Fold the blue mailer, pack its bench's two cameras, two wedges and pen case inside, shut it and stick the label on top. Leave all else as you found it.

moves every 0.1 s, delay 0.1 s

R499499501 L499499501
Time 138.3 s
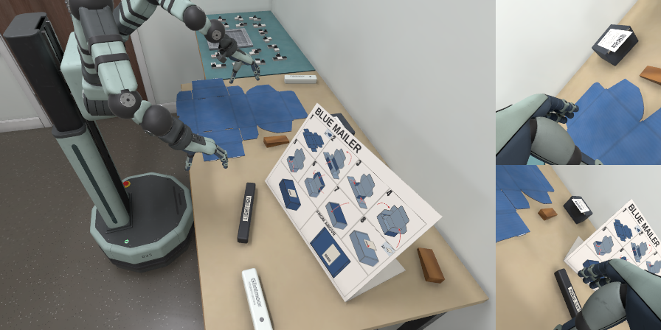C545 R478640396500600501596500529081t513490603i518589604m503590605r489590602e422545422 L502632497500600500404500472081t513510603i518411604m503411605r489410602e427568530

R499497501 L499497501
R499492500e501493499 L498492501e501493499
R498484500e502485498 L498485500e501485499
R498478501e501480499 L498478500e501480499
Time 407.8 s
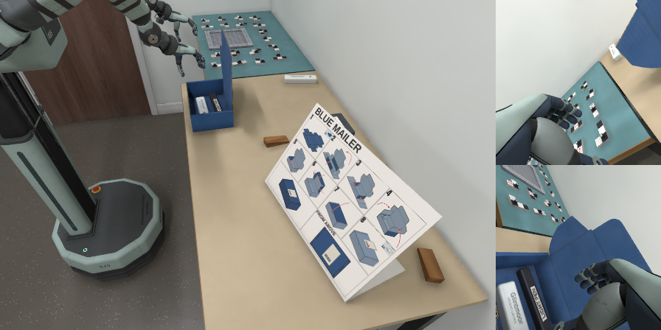C545 R453625506517598506574483564064t513501604i518577606m503578606r489578602e421531439 L439626578518598507413519454063t513498605i518423605m504423605r490422602e362539591

R488489493498482500500 L495503509500483501500e520501490
R487489492498482500500 L496503508500483501500
R485489491498482499500 L496503507500484500500
R483489490498482499500 L495502507500484500500
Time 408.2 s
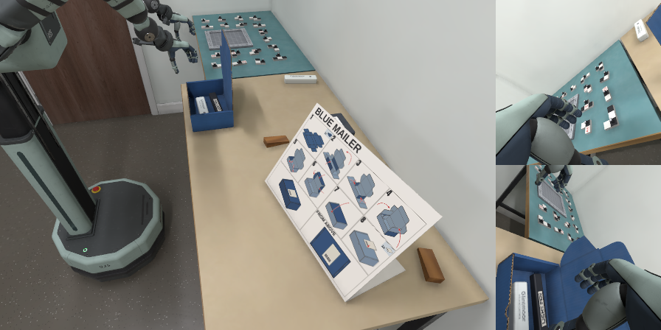C545 R448620503517598508554484583064t513501604i517577606m503578606r489578602e420526429 L437628583515598511427518434063t513499604i518423605m504423605r490422602e369539587

R482488490498483499500 L495502507500483500500
R481487489497483499500 L495503508500483500500
R480487489497482500500e494494480 L496503508499484500500
R480487489498482500500 L496503507499484500500
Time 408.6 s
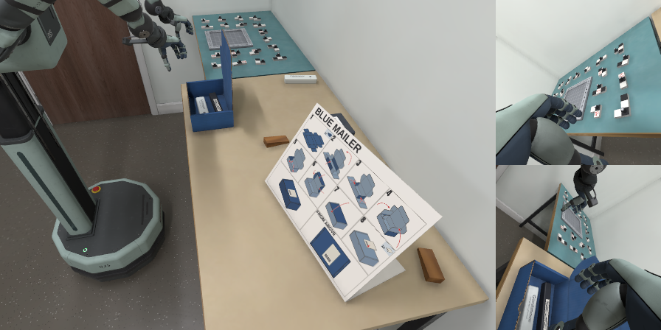C545 R440615499518598508529487595064t513501604i518577606m503578606r489578602e417522421 L435630587511598514446518418063t513499604i518423605m504423605r490422602e377540582

R481487489498482499500 L495503507500483501500e518500483
R483488490498482499500 L495502508500483501500e519497480
R484490491498483500500 L496502508500484500500e517498481
R486491492497483500500 L496503508500484500500e515501483
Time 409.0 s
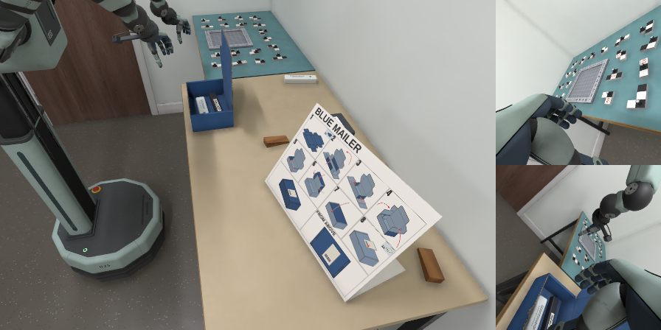C545 R432609495517598510502490599064t513501604i517577606m503578606r489578602e414519413 L434632591507599515468516407063t513499604i518423605m504423605r490422602e384540576

R487491492497482499500 L495503509499484501500e514502484
R487491493498482499500 L494504511499483501500e512503486
R486491493498483499500 L493505513500484500500e511504487
R486490492498483499500 L493505514500484500500e510508490
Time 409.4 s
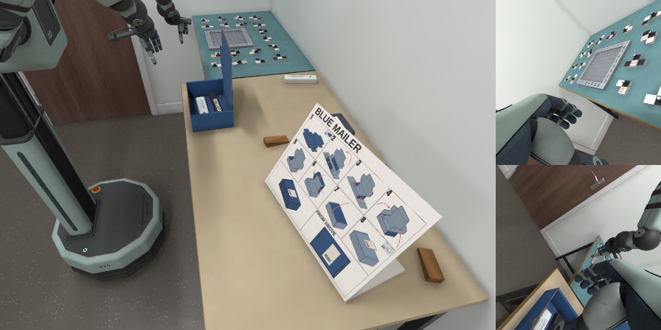C545 R426605492516598510475494597064t513501604i517577606m503578606r489578602e411516410 L432634595502599515492515401063t513499604i518423605m504423605r490422602e390540569

R484489491498482499500 L493504514500484500500e509511493
R486491493497482499500 L493505513499484501500e509511492
R493495496497483500500 L493505513499484500500e510511490
R498499499498487500500 L495504510500487500500e508510491
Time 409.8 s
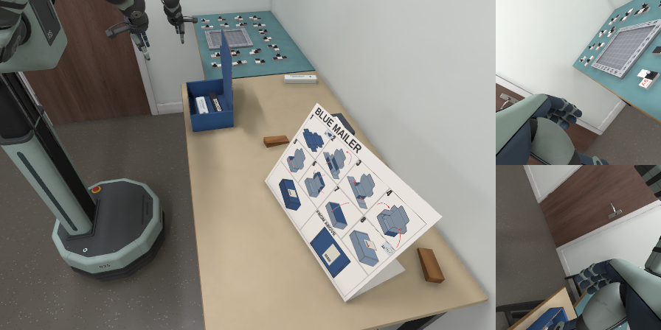C545 R420601488515598511449498586064t513501604i517577606m503578606r489578602e408513409 L429636601498599514517514402063t513499604i518423605m504423605r490422602e393543566

hold
R499500499500498500500
L498498499
R499499499
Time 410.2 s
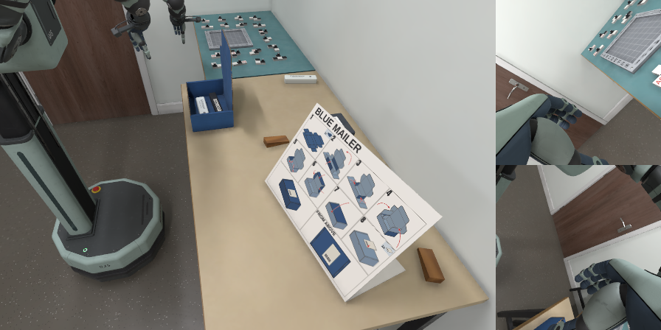C545 R420601488514598511439500579064t513501604i518577606m503578606r489578602e409513411 L428638604496599514528514405063t513499604i518423605m504423605r490422602e395546564

hold
hold
hold
hold
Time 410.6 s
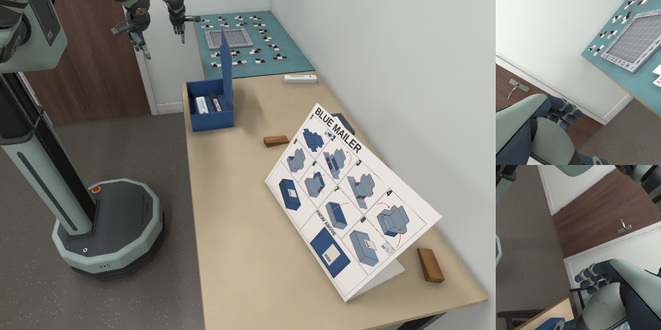C545 R420601488514598511439500579064t513501604i518577606m503578606r489578602e409513411 L428637604496599514528514405063t513499604i518423605m504423605r490422602e395546564

L499500500
R498500500 L499500501
hold
hold
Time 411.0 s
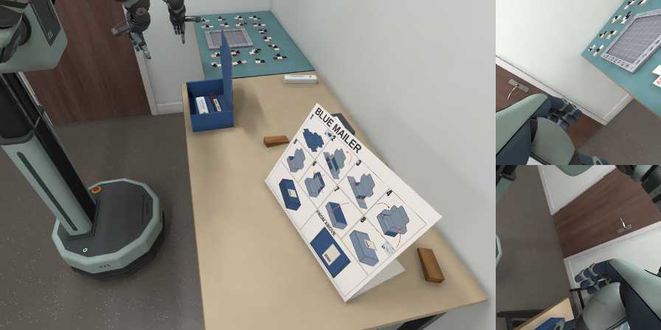C545 R420601489514598511439500579064t513501604i518577606m503578606r489578602e409513411 L428638605496599514528514405063t513499604i518423605m504423605r490422602e395546564

hold
R499499499
B503500499
B509499497
B515498494
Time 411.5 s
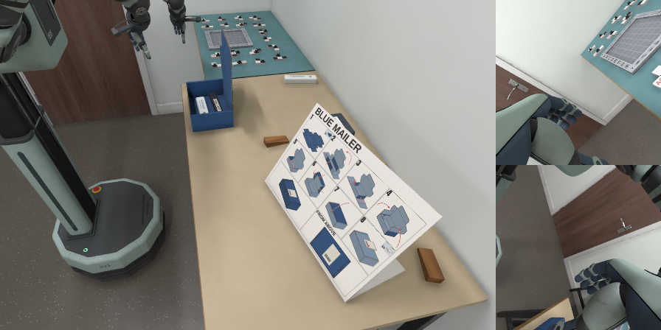C545 R420601489514598511439500580064t513501604i518577606m503578606r489578602e409513411 L429637605497599514528514405063t513499604i518423605m504423605r490422602e396546564

B520497492
B526497490
B532497488
B536496486
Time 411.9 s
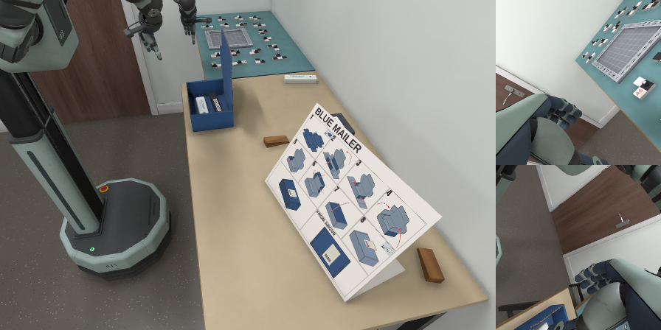C545 R431601487514598510442500581064t513501604i517577606m503578606r489578602e417514410 L443638603497599514525514404063t513499604i518423605m504423605r490422602e407546563

B540495484
B544494483
B547494482
B550494481
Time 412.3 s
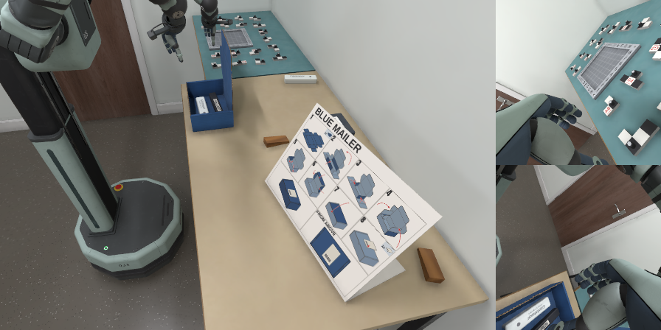C545 R450601484515598510446500584064t513501604i518577606m503578606r489578602e431514407 L467638599497599514520514403063t513499604i518423605m504423605r490422602e428546561

L499499499 B552493480
B553493479
B552493479
B552493480
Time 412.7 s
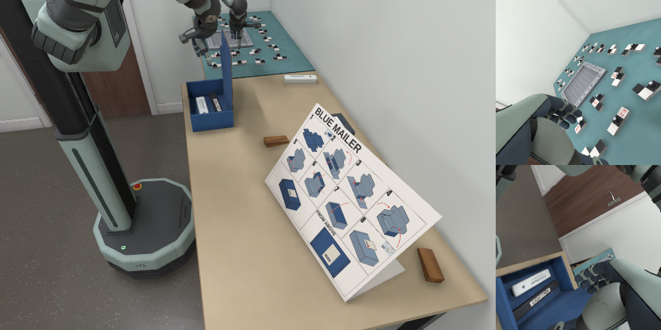C545 R474601478515598509451500587064t513501604i517577606m503578606r489578602e450514403 L498638591498599514514514402063t513499604i518423605m504423605r490422602e456546556

B552493480
B550494480
B548494481
B544495483
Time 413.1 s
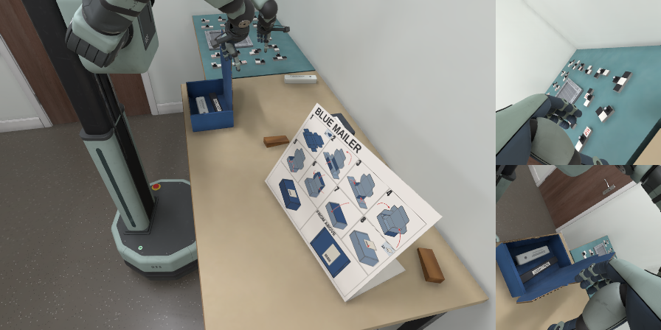C545 R500601469516598508457500590064t513501604i518577606m503578606r489578602e472513396 L531638581499599514507514401063t513499604i518423605m504423605r490422602e490546548

B541495484
B537495486
B532496488
B526497490
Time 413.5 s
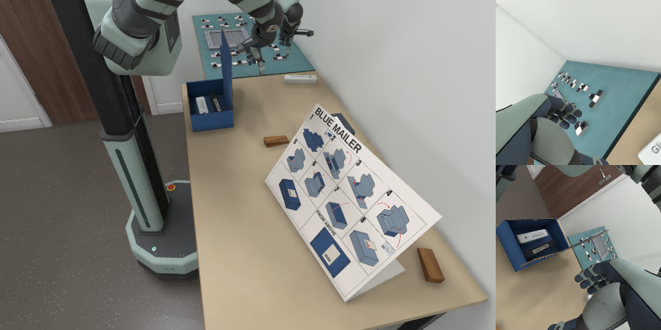C545 R514601464516598507461500592064t513501604i518577606m503578606r489578602e482513392 L550638574500599514503514401063t513499604i518423605m504423605r490422602e506546544

B521498492
B516498494
B510499496
hold
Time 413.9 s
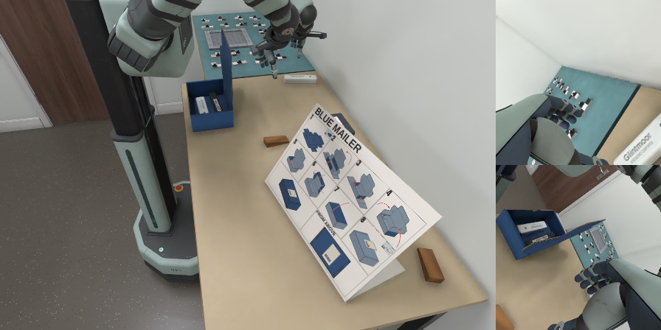C545 R523601460516598507463500593064t513501604i517577606m503578606r489578602e490513389 L561638570500599514501514401063t513499604i518423605m504423605r490422602e518546540

hold
hold
R501520500 L500505501
R506541501500501500500 L504512501
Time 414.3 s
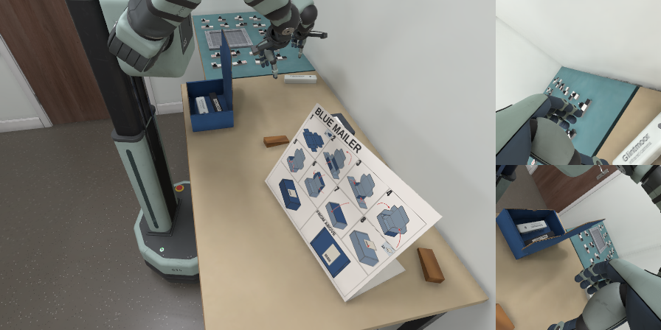C545 R522602460517598507463500593064t513501604i517577606m503578606r489578602e491513388 L561638570500599514501514401063t513499604i518423605m504423605r490422602e519546540

R508549501 L506515502500501500500
R507548501 L505515502
R504547501500501499500 L503513502500501500500
R503547501 L502512502
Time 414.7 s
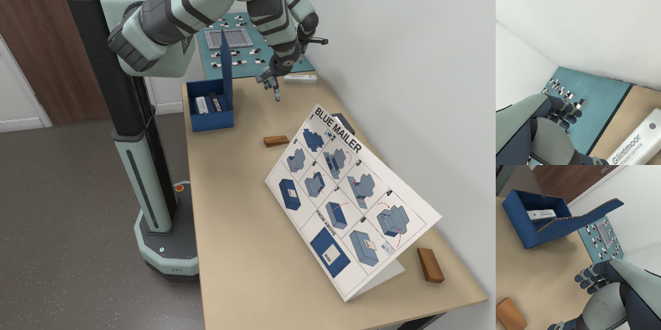C545 R526624461516599506464500593064t513501604i518577606m503578606r489578602e502524393 L564645571500599514500514401063t513499604i518423605m504423605r490422602e520551538

R504546501 L502512502
R505547501500501500500 L503513502
R505547501 L503514502500501500500
R504543501e513540506 L503512502
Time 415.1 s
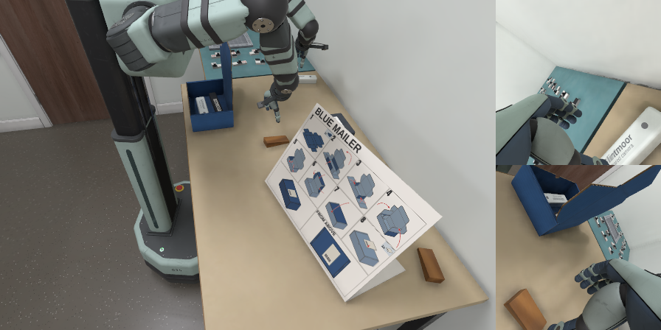C545 R528645462516599506466500594064t513501604i518577606m503578606r489578602e511539398 L566651572500599514499514401063t513499604i518423605m504423605r490422602e522557537

R502526501 L501506501
R500508500
hold
hold
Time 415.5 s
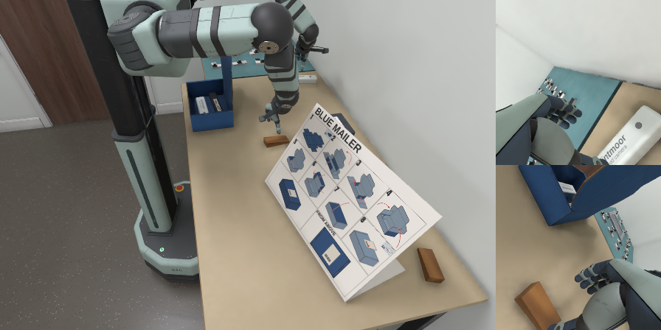C545 R530655462516599505466500594064t513501604i518577606m503578606r489578602e515550400 L567653572500599514499514401063t513499604i518423605m504423605r490422602e522561536

hold
hold
R500499499 L499500499
L499499499
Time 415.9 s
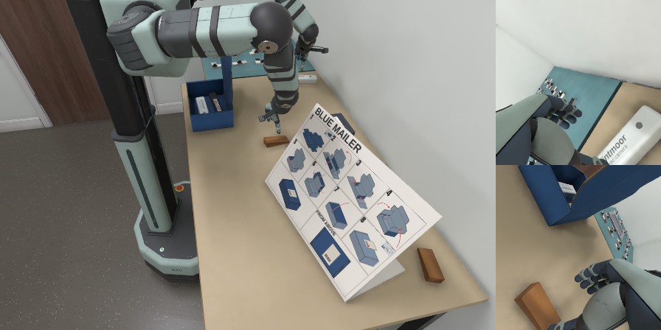C545 R530655462516599505466500594064t513501604i518577606m503578606r489578602e515550400 L567653572500599514499514401063t513499604i518423605m504423605r490422602e522561536

hold
R499499499 L499498499
L499499499
hold
R499506499t500502500i500498500m500498500r500498500 L499506500t500498500m500501500r500502500
R498517499500501500500t500506500m500499499 L499517500500501500500t500493500i500503500m500502500
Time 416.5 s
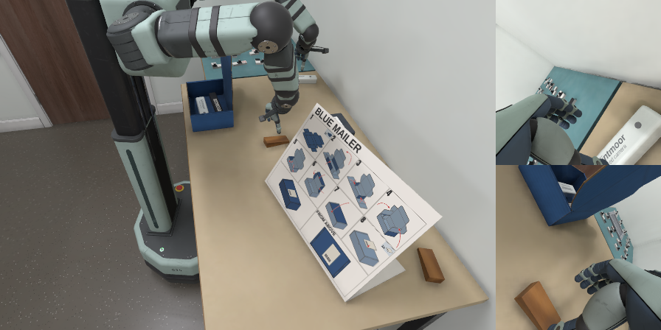C545 R530654462516599505466500594064t513501604i518577606m503578606r489578602e515550400 L567654572500599514499514401063t513499604i518423605m504423605r490422602e522561536

R498525499t500502500i500500499r500499500 L499525499t500499500i500501500
R498528499501501499500t500504500i500499500m500499500r500499500 L499527499500501500500t500496500i500502500
R498528499501501499500t500498500 L499527500500501499500t500502500
R498528499500501500500 L499527500500501499500
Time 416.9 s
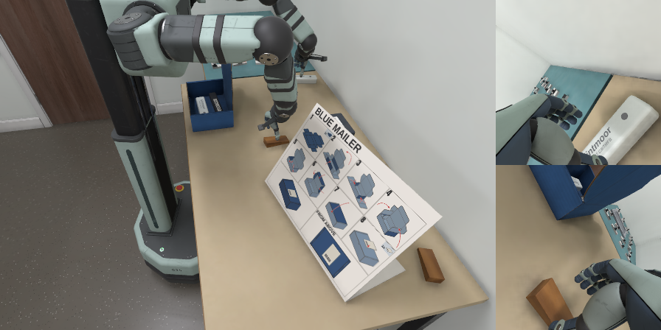C545 R530664461516598506468500595059t513505604i517576605m503576605r489576602e516558401 L567664572500599514498514401058t513495605i518424605m504425605r490424602e522570534

R498521499 L499520499
L498509499500501500500
R499501499
L498498500
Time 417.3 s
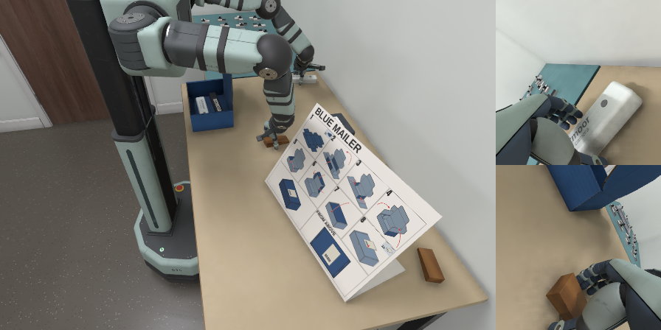C545 R530673461516599505468500595060t513503605i517575606m503575605r489576602e517566403 L567673572500599514496514401059t513496605i518425605m504425605r490424602e521579532

Rt500503500i500498500m500497500r500497500 Lt500497500i500503500m500504500r500504500
Rt500507500i500494500m500493500r500494500 Lt500493500i500507500m500507500r500508500
Rt500510500i500491500m500490500r500491500 Lt500490500i500510500m500510500r500510500
R499499500t500512500i500489500m500489500r500489500 Lt500489500i500511500m500511500r500511500
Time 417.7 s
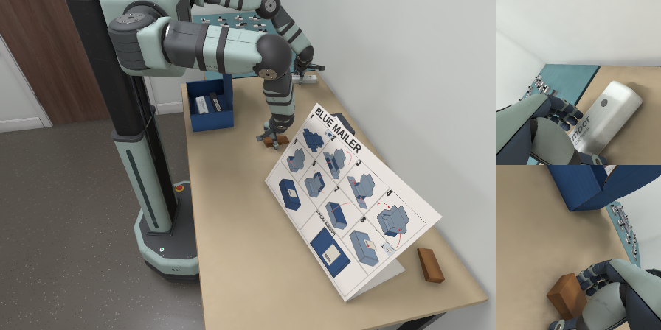C545 R529673461516599505468500595055t513506605i517573606m503573606r489573602e517566403 L567672572501599514496514401053t513494605i517428605m504428605r490428602e521579532

Rt500511500i500489500m500489500r500489500 Lt500489500i500511500m500511500r500511500
Rt500510500i500488500m500489500r500489500 Lt500501500i500511500m500511500r500511500
Ri500489500m500491500r500489500 Lt500501500i500501500m500503500r500506500
Rt500512497i500493498m500497498r500498499 Lt501485497i500506498m500501499r500501500
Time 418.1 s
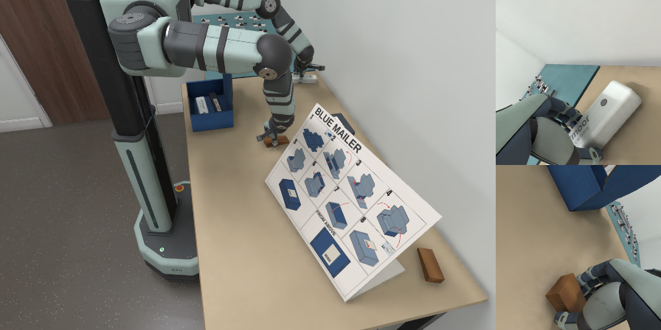C545 R529673461516599505468500595033t513516605i517561606m503561606r489561603e517566403 L567672572501599514496514401034t513486605i518439606m504440606r490440602e521579532

Rt502528491i500488496m500495497r501496499 Lt502467491i500511496m500502498r500501500
Rt503540483i500483493m500493496 Lt503460485i499519493m500506497r500503499
R499489499t503537484i499481493m500491496r501495499 L498494500t503464486i499521493m500509497
R498470499t502537484i499477492m501487496r500494498 L498486500t503464485i499524492m500512496r500506498
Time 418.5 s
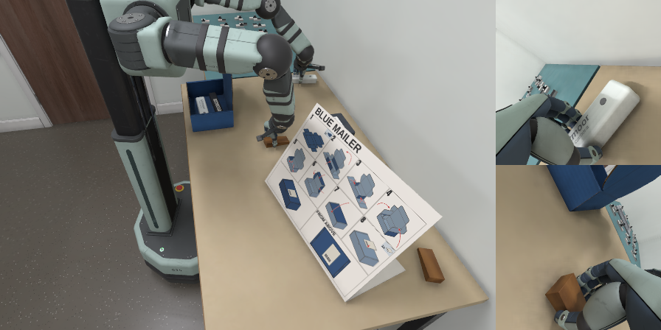C545 R530673461516599505468500595030t514517604i518560606m503560605r490559603e517566403 L567672572500599514496514401032t514483604i517439605m504439605r490440603e521579532

R497456499t502536485i499476492r500493498 L498479500t502464485i500525492
R496452499500501500500e493462489 L497477500
R495453499e491464490 L496477499r501504499
R495453498e488462490 L496478498
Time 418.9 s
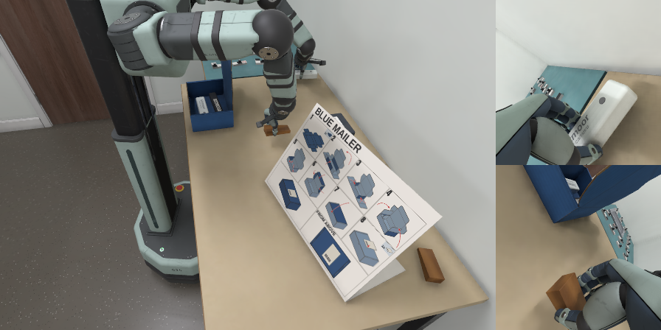C545 R528654461517598505469500595030t515518604i517560605m503560605r489559602e514547398 L567664572501599514496514401031t514483605i516439605m503440605r489441602e522569535

R495453498e486464491 L495479499
R494454499e484466491 L494479499
R494454499e483468492 L493479498t500463485i501524492
R494453499t500536484e481468492 L493479498
